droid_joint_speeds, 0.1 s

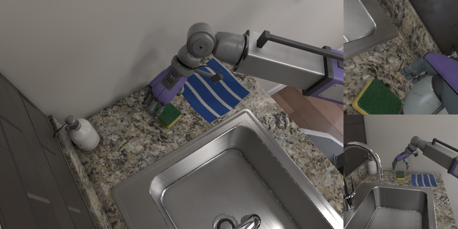R joints -4 104 176 25 -75 -58, 762 128 1006, 15 -9 -98, 53 85 0, 88, tips 15 -4 122, 21 99 121, 4 99 123, -12 100 120, -28 98 100. Torso joints 552. Camera 634 484 1709, 13 -42 -90, -97 -23 -4

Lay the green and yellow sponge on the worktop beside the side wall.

[0.02, -0.10, -0.004, 0.02, 0.08, -0.06, 0.06, 0.000, 0.000, 0.000, 0.000, 0.000, 0.000, 0.000, 0.000, 0.000, 0.000, 0.000, 0.000, 0.000, 0.000, 0.000, -0.001]
